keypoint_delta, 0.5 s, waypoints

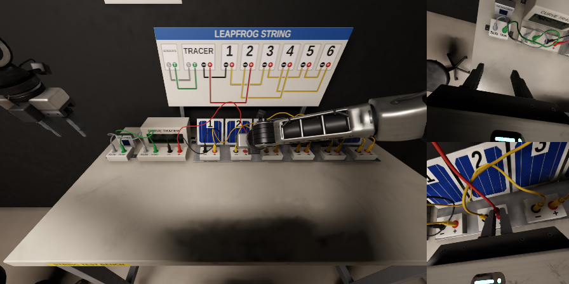R 135 366 470, 0 71 71, 100 0 1, 11. L -390 221 343, 0 96 26, 100 0 0, 59. Base. Head 0 37. Camera 440, 0 60 80, 100 0 0

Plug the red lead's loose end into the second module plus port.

R501516500511502499491502499 L501500500499500500499500500 B500500500
